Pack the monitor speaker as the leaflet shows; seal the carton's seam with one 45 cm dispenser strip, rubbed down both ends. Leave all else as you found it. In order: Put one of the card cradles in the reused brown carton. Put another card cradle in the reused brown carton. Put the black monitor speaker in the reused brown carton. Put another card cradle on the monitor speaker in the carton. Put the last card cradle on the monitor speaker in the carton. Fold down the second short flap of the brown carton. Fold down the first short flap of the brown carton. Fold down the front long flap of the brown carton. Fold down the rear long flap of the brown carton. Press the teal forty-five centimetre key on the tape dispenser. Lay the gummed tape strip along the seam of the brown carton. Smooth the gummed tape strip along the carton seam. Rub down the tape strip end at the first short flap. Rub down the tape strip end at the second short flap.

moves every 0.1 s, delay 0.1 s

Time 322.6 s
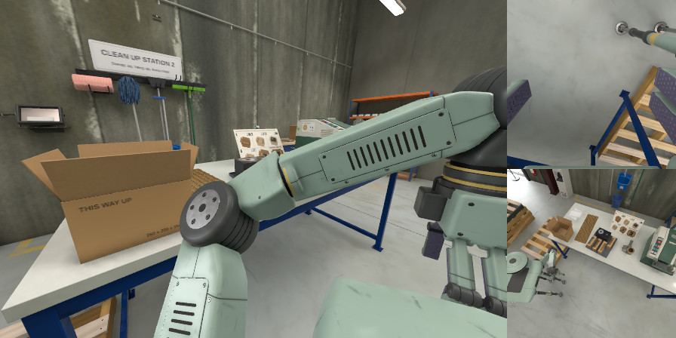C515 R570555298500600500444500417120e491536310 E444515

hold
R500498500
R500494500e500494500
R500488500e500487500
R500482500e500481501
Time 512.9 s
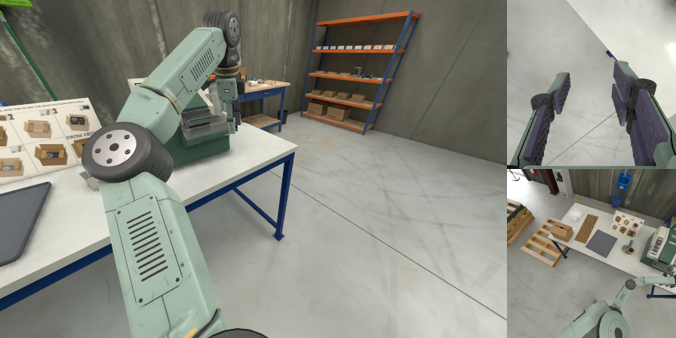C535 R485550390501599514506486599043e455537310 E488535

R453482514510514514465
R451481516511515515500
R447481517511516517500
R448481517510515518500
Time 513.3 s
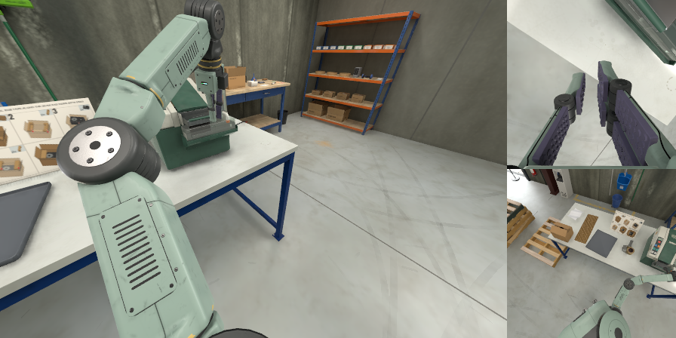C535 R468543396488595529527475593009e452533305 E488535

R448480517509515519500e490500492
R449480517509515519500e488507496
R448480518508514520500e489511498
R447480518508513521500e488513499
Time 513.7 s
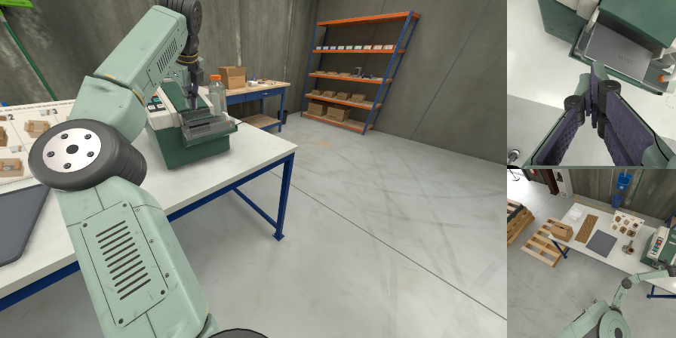C535 R449537402475587542550474583000e448534302 E488535

R448480517507512521500e489513499
R448480517507512521500e489514500
R451481516506511521500e491511499
R457483515505509520500
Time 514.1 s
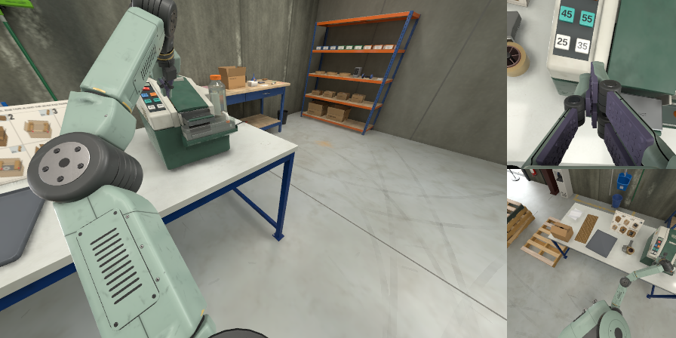C535 R425527409460571558572486567000e444538302 E488535

R467486511504507515500
R478491507503504510500
R490496504502502505500
hold
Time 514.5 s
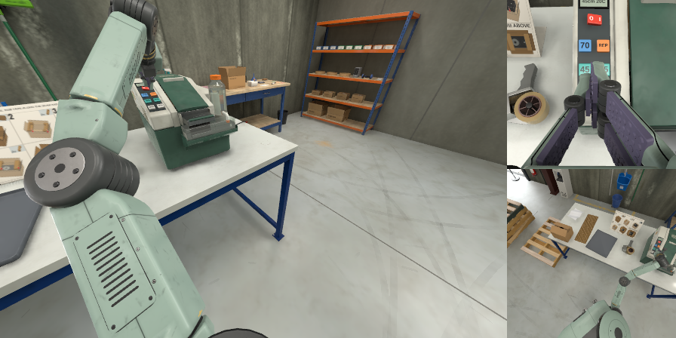C535 R411521414453559565581499559000e443539302 E488535

hold
R500500500
hold
hold
R500500500
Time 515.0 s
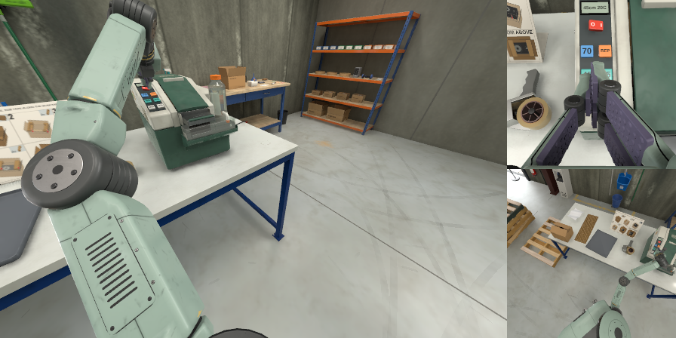C535 R410521414452558566581500559000e442540301 E488535

hold
R499500499
hold
R500500500
hold
R498501502
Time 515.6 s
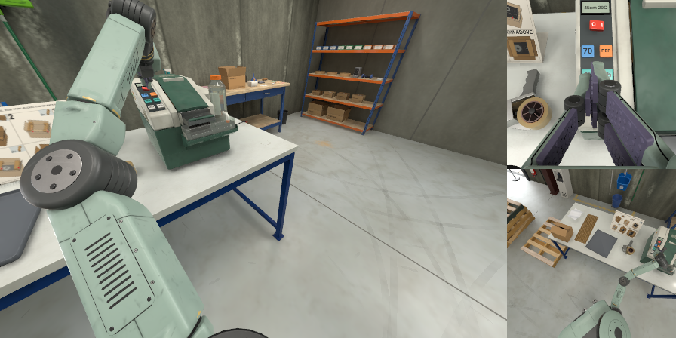C535 R410521414452558566581500559000e442540301 E488535

R495504504
R491509508500499500500
R487513512
R484515514
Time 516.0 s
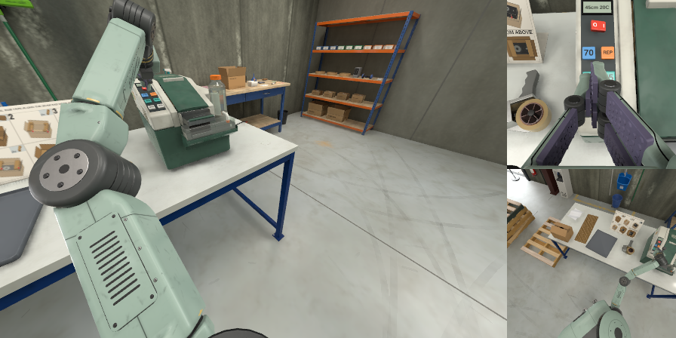C535 R408523417452558566581500559000e443540302 E488535

R483515515500499500500
R485513514
R488512511501499501500
R492511507501499501500
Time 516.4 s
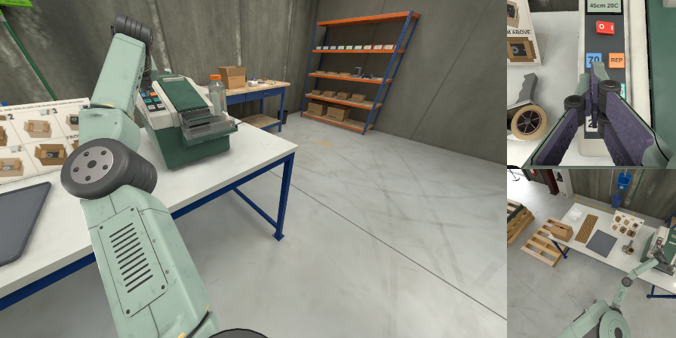C535 R401529422451558565580500560000e447542307 E488535

R494510505
R497509504
R498508503
R499506501
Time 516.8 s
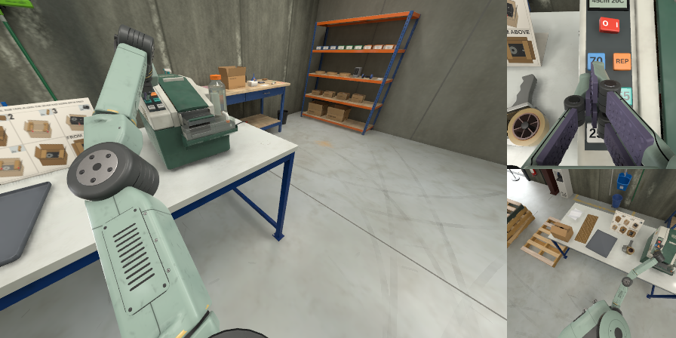C535 R399533424450557565580500561000e446545309 E488535

R499503500
R500500500
R500497499
R502491498
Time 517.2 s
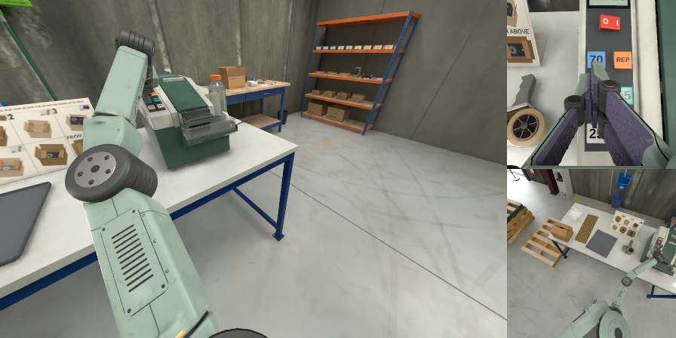C535 R399534424450557565579500561000e445545308 E488535

R503485496
R505482495
R503486495
R501492498
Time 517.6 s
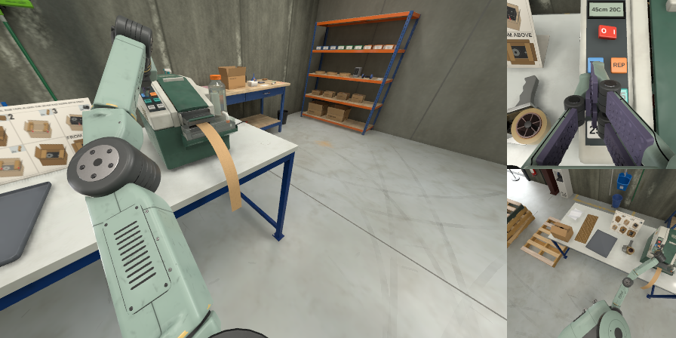C535 R400528423450557565580500561000e448542309 E488535

hold
R501499500
hold
hold
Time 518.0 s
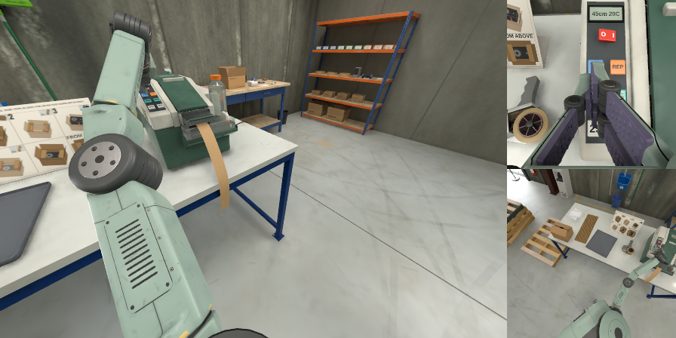C535 R401527422450557565579500561000e449541309 E488535

hold
R503501496499502498540
R507501489499505495500
R514501477498510490500
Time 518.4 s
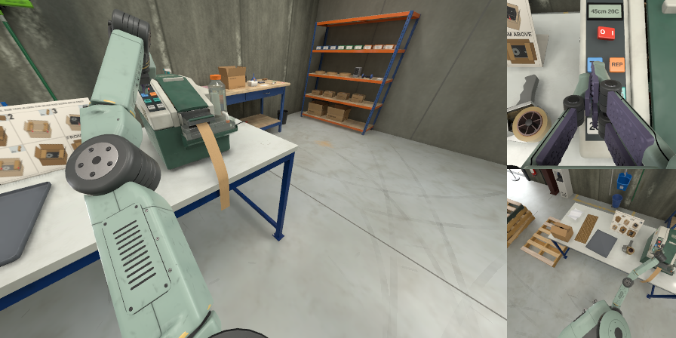C535 R402527421453559566581499559002e448541308 E488535

R520503467498514486500
R527506460498518482500
R530510459499520481500
R534514459500522480500e465533472
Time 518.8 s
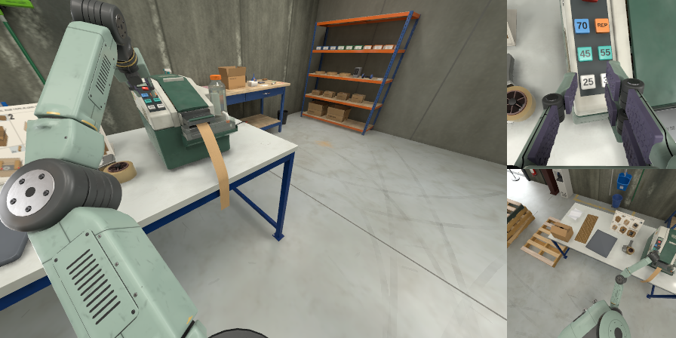C535 R409528410474566571588486545031e435545297 E488535

R535518461502522480500e468542477
R536522465504522480500
R536526469505521481500
R536530473507521481500
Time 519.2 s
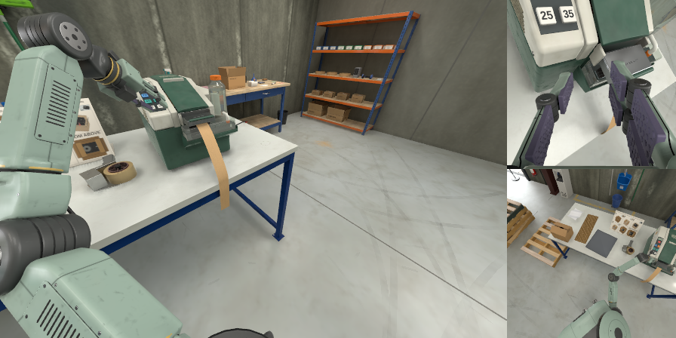C535 R425537393518563575590458514040e422561286 E488535

R537534477508521480500
R534537486510520480500
R532541495512519480500
R526543508513518480500
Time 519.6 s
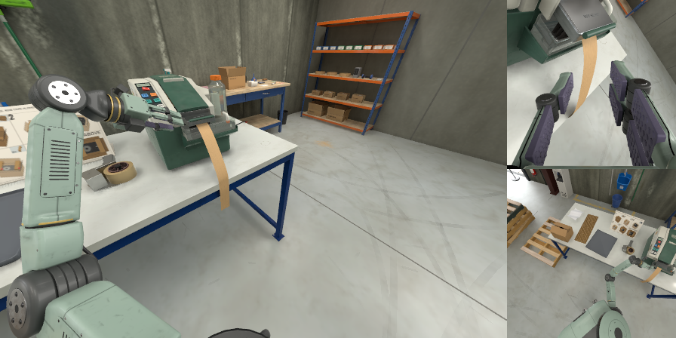C535 R439550385552544573576437484040e417588282 E488535

R519542518514516480500
R509536527515514481500
R501528529514511484500
R498519525510508488500
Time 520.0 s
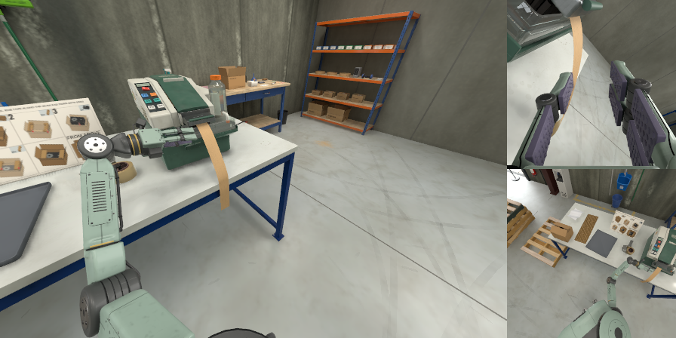C535 R445566393575513565551426456040e425613287 E488535

R498512517507505492500
R499504507
R500502502501500499500
hold
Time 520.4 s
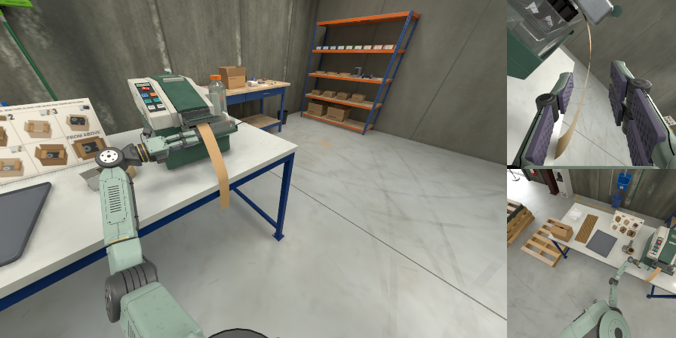C535 R444570399580500560541426447040e431617293 E488535

hold
R503500503
R507500505
R512500509
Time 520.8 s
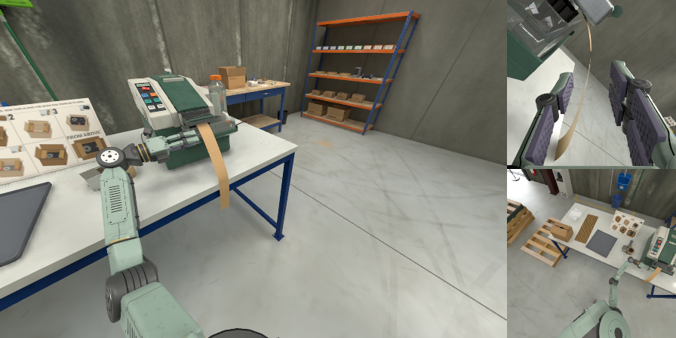C535 R445570400579500561541426447040e431617293 E488535

R514500511
R516500512
R516500512
R513500510
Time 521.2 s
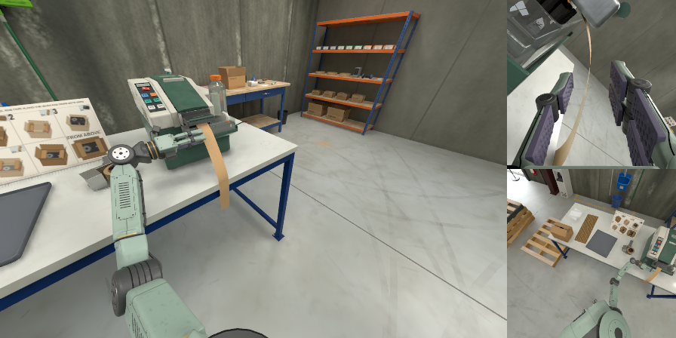C535 R451570404580500561541426447040e433617296 E488535

R509500507
R505500504
hold
hold
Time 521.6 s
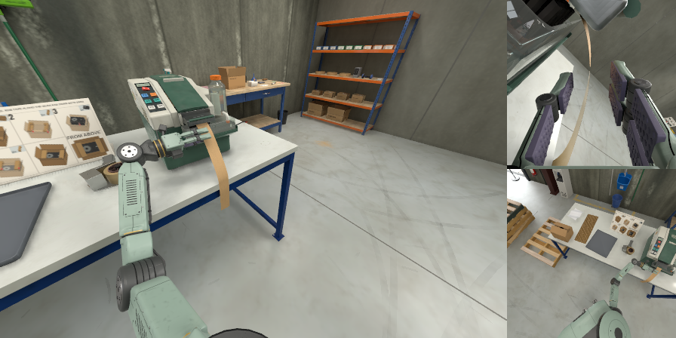C535 R454570406579500561541426447040e434617298 E488535

R500500499500500500460
hold
R500500500
hold
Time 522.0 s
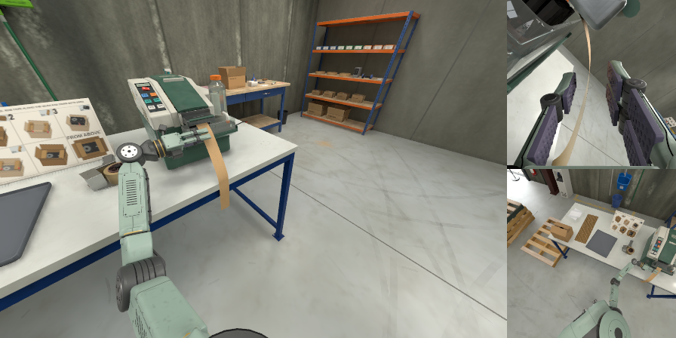C535 R454570406579500561541426447033e434617297 E488535

hold
hold
hold
hold
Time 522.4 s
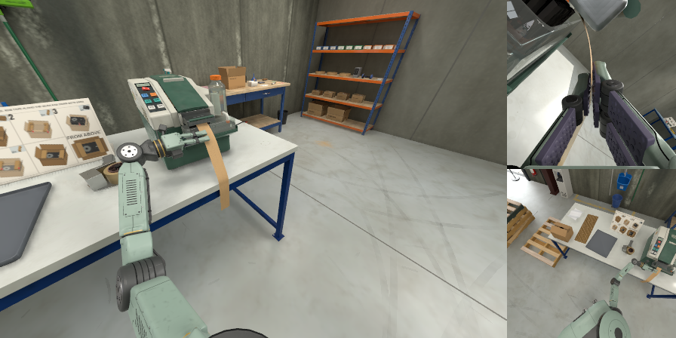C535 R454570406579500561541426447002e434617298 E488535

hold
hold
R504501495
R508501489
R513501483e503518491
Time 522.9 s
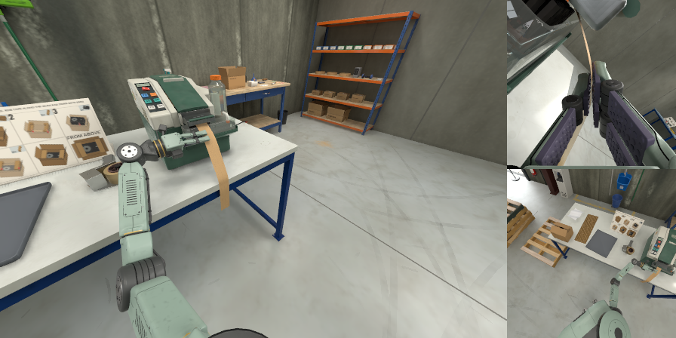C535 R455570406579500561541426447001e434618297 E488535

R516501479499500499500
R517499478495501496500
R517495477492501494500
R517492478489501491500
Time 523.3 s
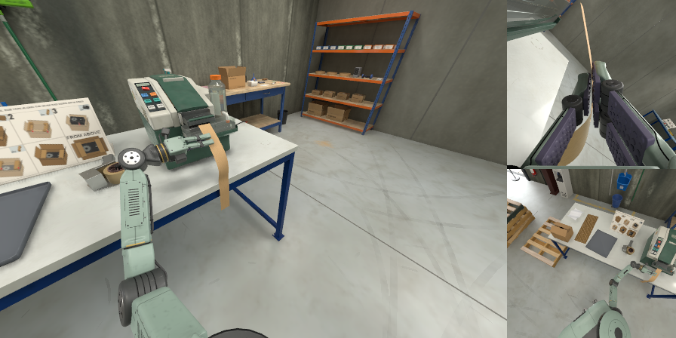C535 R461570398579500561539423449001e435625292 E488535

R516489479487500490500
R514484481489501492500
R511479485494501496500
R508474490501501501500
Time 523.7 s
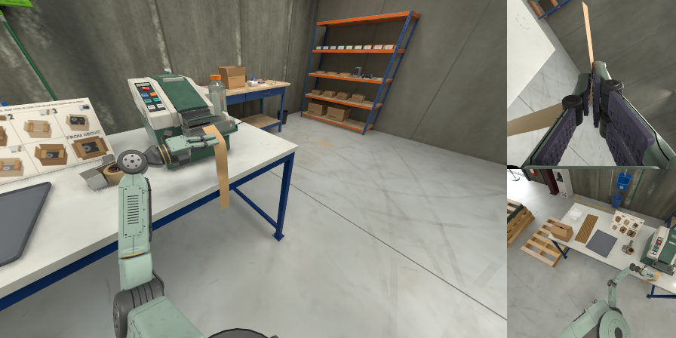C535 R467565389579500561529412462001e433627288 E488535

R504469493508500505500
R502465497513500509500
R501464499515500511500
R500462500516500512500
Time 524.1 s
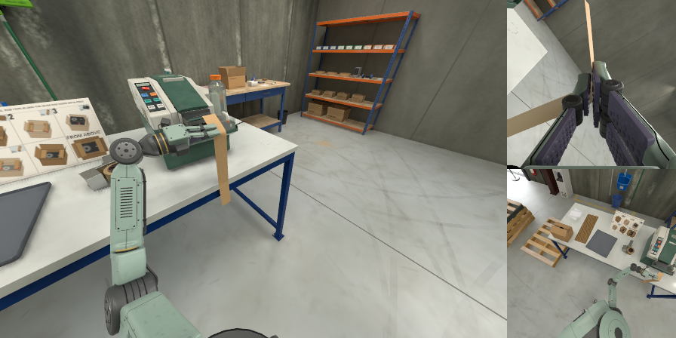C535 R469554387579501561535417456001e431621290 E488535

R500463500517500511500
R499463500517500511500
R500463500517500512500
R500462499517499512500
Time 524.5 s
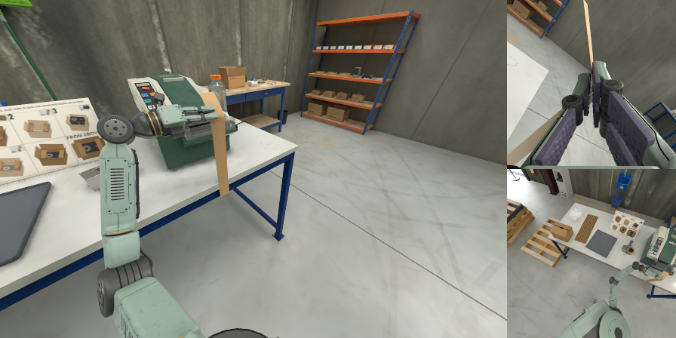C535 R470539387580500560547437438001e429610295 E488535

R500463499516499512500
R500464500516500511500
R500464500516500511500
R502465500516499512500
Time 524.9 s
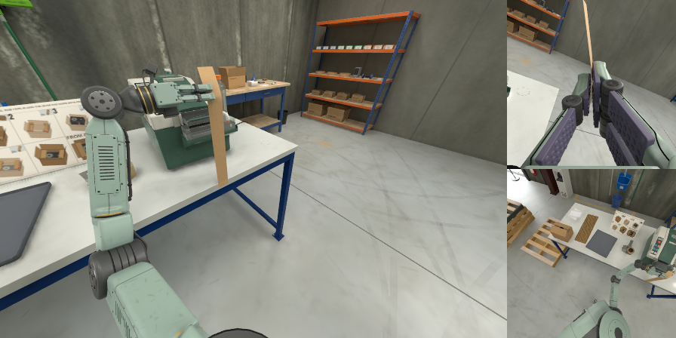C535 R469524387580501560556461427001e428598299 E488535

R505468499514498511500
R510471498513497510500e504481508
R514475496511495508500e502487504
R521479494509494507500
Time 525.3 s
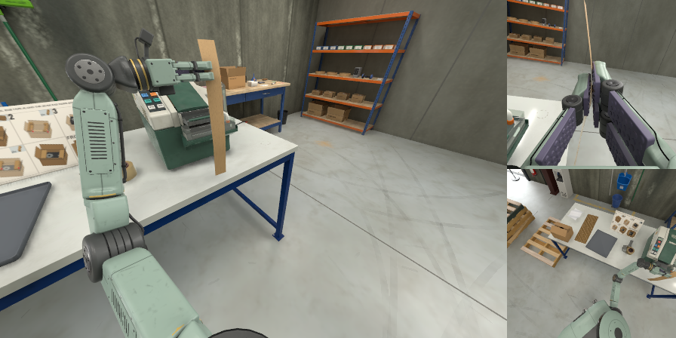C535 R471512386579501561561484422001e429588302 E488535

R527482492507492506500
R533488490504490503500
R540492488502488501500
R543496487501487500500e494490492
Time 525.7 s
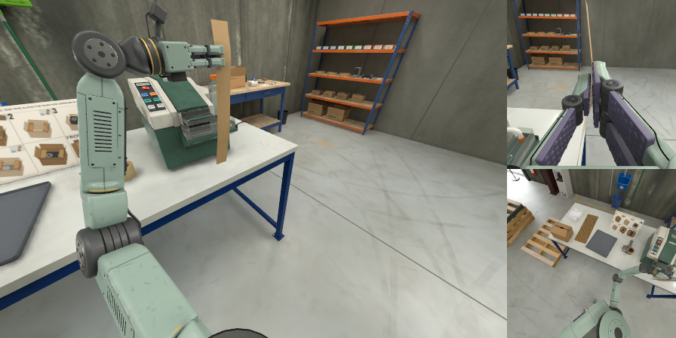C535 R482503383571500570570499429001e428584301 E488535

R546497486500486500500e496483494
R544496486500487500500e498477496
R544496486500487500500e502470499
R546496486500486500500e506464502
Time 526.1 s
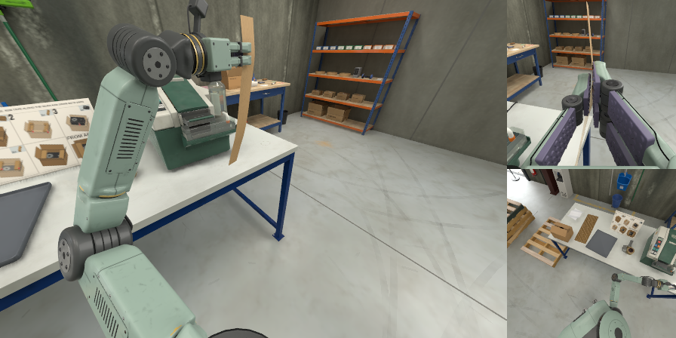C535 R498502378558500581581500442001e426578298 E488535

R546496486500486500500e512459506
R545496486499487500500
R545496486499487500500
R545496486500486500500
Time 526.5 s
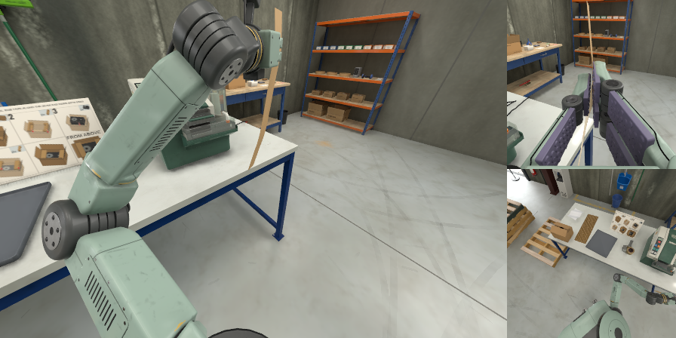C535 R518500372540500592592500460001e430562300 E488535

R544496487500486500500
R544497487500486500500e546457520
R541497487500487500500e553470528
R532497490500490500500e547484526
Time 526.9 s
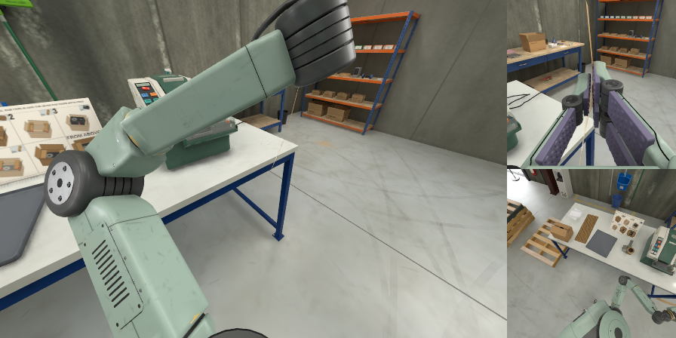C535 R534498367523500597597500477001e444542305 E488535

R521498493500494500500e532488514
R509499497500497500500
hold
hold
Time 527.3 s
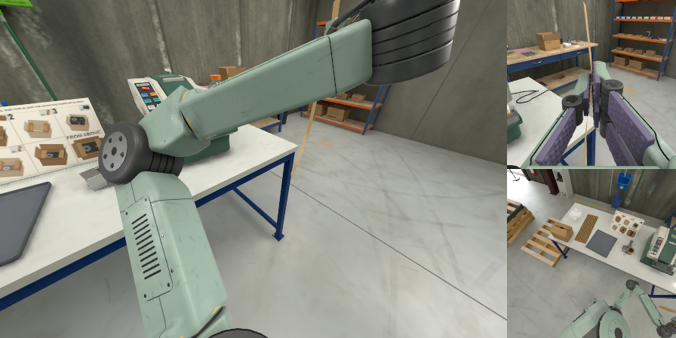C535 R546497363511500599599500489001e458536312 E488535

hold
hold
B499503502
B499508505
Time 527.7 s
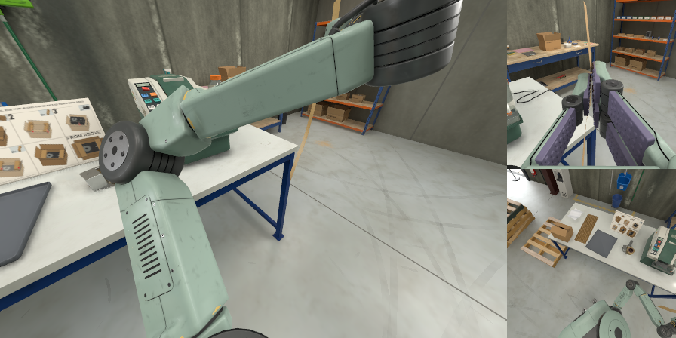C535 R546497363511500599599500489001e458536312 E488535

B498515510
B497521513
B495527517
R499499499 B494532520
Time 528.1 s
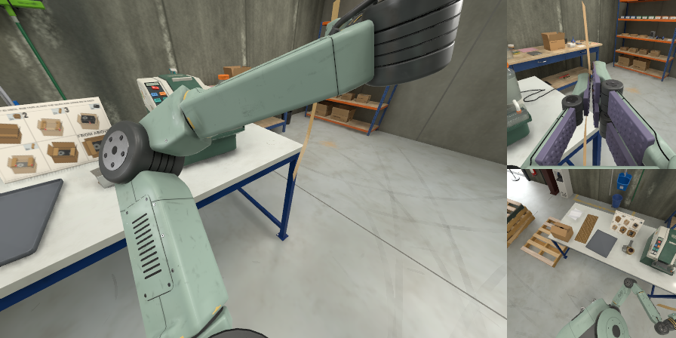C535 R546497363511500599599500489001e456536311 E488535

B493536523
B493539525
B492541527
B492543529
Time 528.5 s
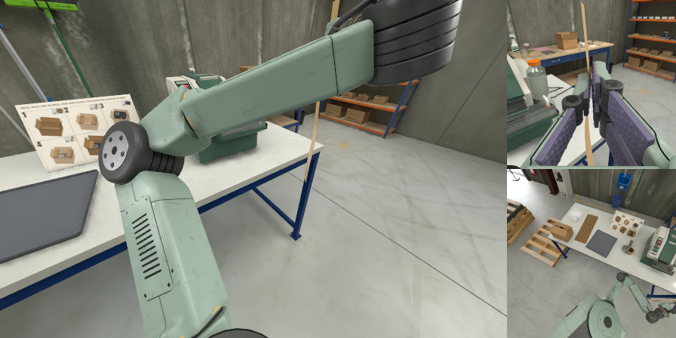C535 R546497363511500599599500489001e458536312 E488535

B492544529
B492544529
B492543528
B492541527
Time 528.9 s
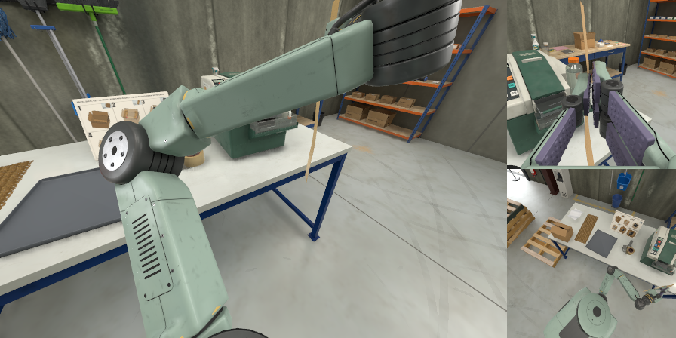C535 R546497363511500599599500489001e458536312 E488535

B493538524
B493535523
B495531520
B495526517
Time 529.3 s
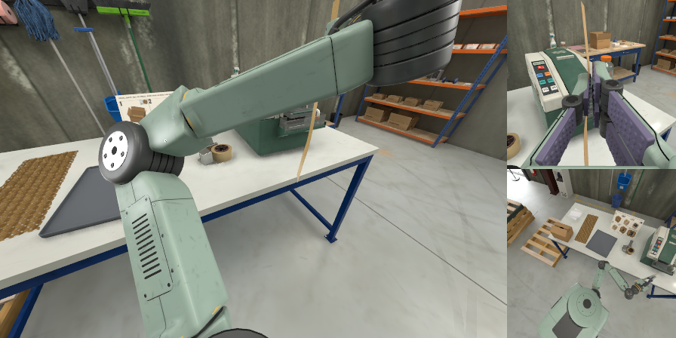C535 R546497363511500599599500489001e458536312 E488535

B497520513
B498514509
B499509506
hold
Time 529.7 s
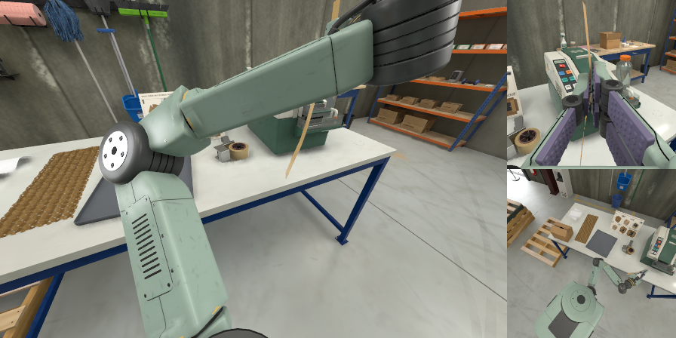C535 R546497363511500599599500489001e458536312 E488535

B500505503
B501510507
B502518512
B503524515
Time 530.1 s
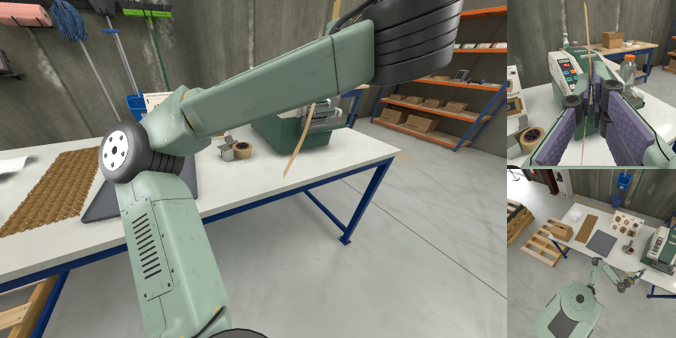C535 R546497363511500599599500489001e458536312 E488535

B503529518
B504534522
B504537525
B504540526
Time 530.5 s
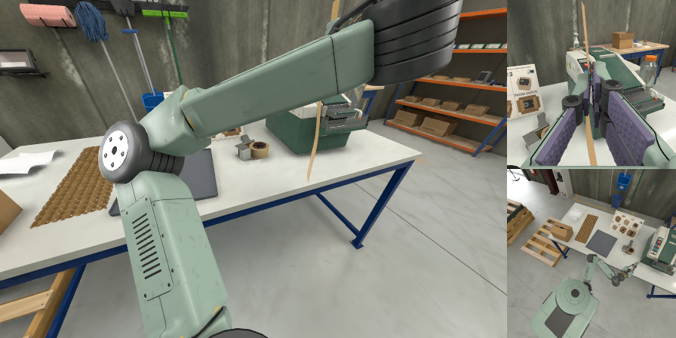C535 R546497363511500599599500489001e458536312 E488535

B504542528
B504544529
B504545530
B504545529
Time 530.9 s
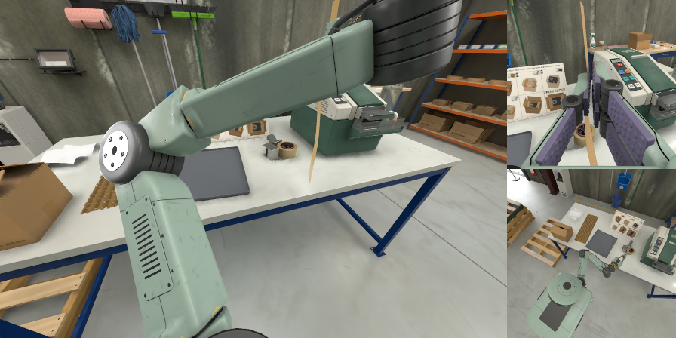C535 R546497363511500599599500489001e458536312 E488535

B504543528
B504539526
B504537524
B504533522
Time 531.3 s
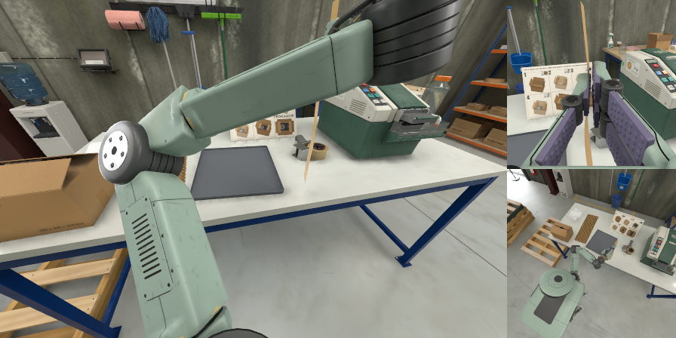C535 R546497363511500599599500489001e455536312 E488535

B503529519
B502523515
B502516511
B501510507
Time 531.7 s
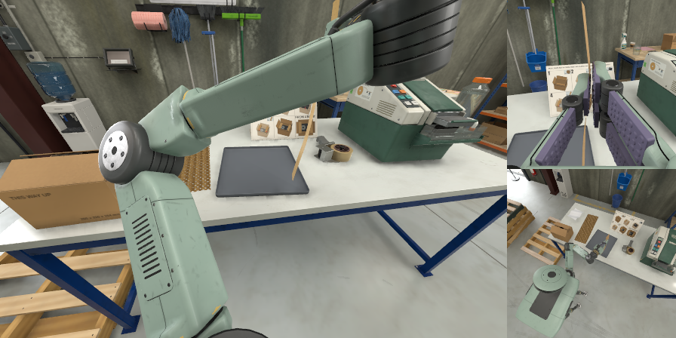C535 R546497363511500599599500489001e459536312 E488535

B501505503
B501504503
B504508506
B506515511
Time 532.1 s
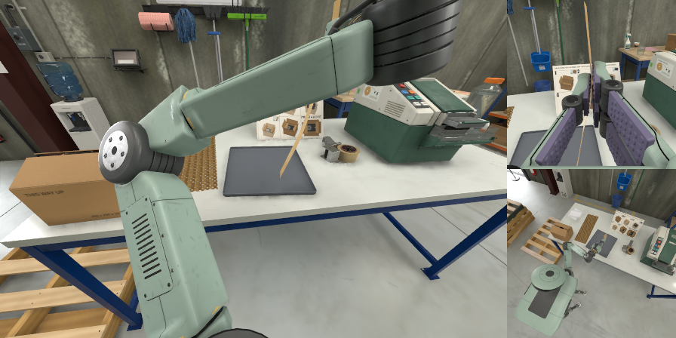C535 R546497363511500599599500489001e458536312 E488535

B509523515
B512529519
B514534522
B515537525
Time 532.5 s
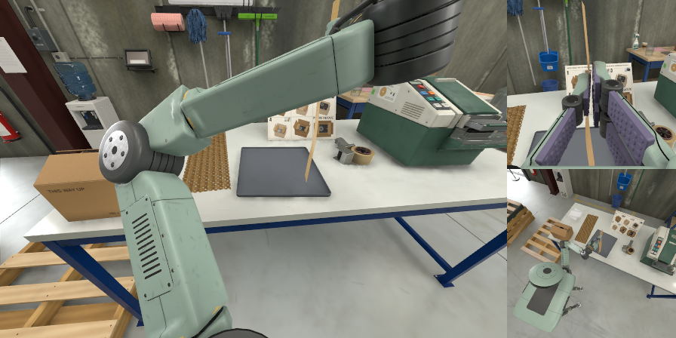C535 R546497363511500599599500489001e458536312 E488535

B516540528
B516542530
B517544531
B517545531
